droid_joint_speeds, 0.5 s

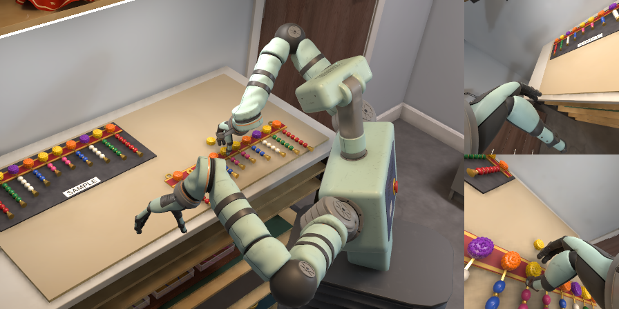R joints 135 56 -109 126 -130 109 -73, 474 -154 43, 0 0 -100, 65 -76 0, 38, tips 13 14 105, 18 64 105, 3 65 105. L joints 137 111 -95 123 115 -98 87, 475 374 182, 0 0 -100, -96 -29 0, 81, tips 13 10 103, 18 -89 104, 3 -90 105. Torso joints 132. Base. Camera 112 1371 1227, 17 -77 -61, -96 -28 9

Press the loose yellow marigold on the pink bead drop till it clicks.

[-0.03, -0.01, -0.01, 0.00, -0.03, -0.02, 0.04, 0.55, 0.000, 0.005, 0.002, 0.000, -0.002, 0.000, 0.000, -0.003, 0.000, 0.00, 0.00, 0.00, 0.00, 0.00, 0.00, 0.00, 0.00, 0.000, 0.000, 0.000, 0.000, 0.000, 0.000, 0.000, 0.000, 0.000, 0.000, 0.000, 0.000, 0.000]
